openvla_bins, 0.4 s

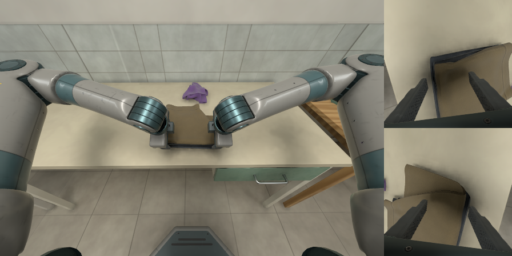R 98 33 554, 0 26 97, 1 97 -26, 87. L -105 36 555, -1 26 97, 0 -97 26, 87. Base. Head 0 45. Camera 1310, 0 -71 -71

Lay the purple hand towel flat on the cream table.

135 110 117 105 128 128 182 121 109 116 106 129 127 182 128 128 128 128 128
